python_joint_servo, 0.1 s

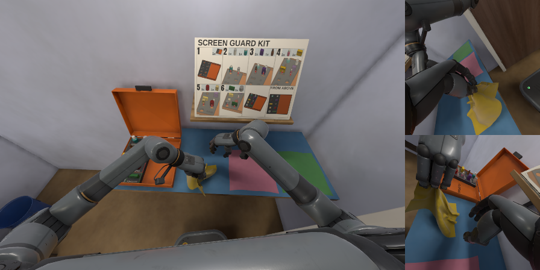R joints 6 37 -24 126 49 -72 -14, 468 -118 169, 0 4 -100, 55 84 3, 40, tips 17 19 123, 26 75 125, 6 75 124, -15 75 121. L joints 20 41 -39 113 -109 68 132, 366 0 166, 5 -4 -100, 6 100 -4, 0, tips 18 -48 123, 25 -63 123, 6 -49 125, -13 -51 121. Torso joints 768. Base. Head -5 50. Camera 127 -6 719, 64 -6 -77, -9 -100 0
right.servo_j([0.097, 0.651, -0.415, 2.198, 0.857, -1.262, -0.239])
right.gripper.move(0.040)
right.move_thumb(0.017, 0.019, 0.123)
right.move_index(0.026, 0.075, 0.125)
right.move_middle(0.006, 0.075, 0.124)
right.move_ring(-0.015, 0.075, 0.121)
left.servo_j([0.344, 0.719, -0.680, 1.969, -1.910, 1.184, 2.311])
left.gripper.move(0.000)
left.move_thumb(0.018, -0.048, 0.123)
left.move_index(0.025, -0.063, 0.123)
left.move_middle(0.006, -0.049, 0.125)
left.move_ring(-0.013, -0.051, 0.121)
torso.move(0.768)
base.move(0.000, 0.000, 0.000)
head.move(-0.087, 0.874)

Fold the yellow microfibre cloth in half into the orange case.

right.servo_j([0.038, 0.642, -0.358, 2.211, 0.895, -1.257, -0.180])
right.move_thumb(0.016, 0.018, 0.124)
left.servo_j([0.321, 0.727, -0.660, 1.985, -1.916, 1.165, 2.351])
left.move_thumb(0.019, -0.065, 0.115)
left.move_index(0.025, -0.058, 0.122)
left.move_middle(0.006, -0.041, 0.122)
head.move(-0.085, 0.873)
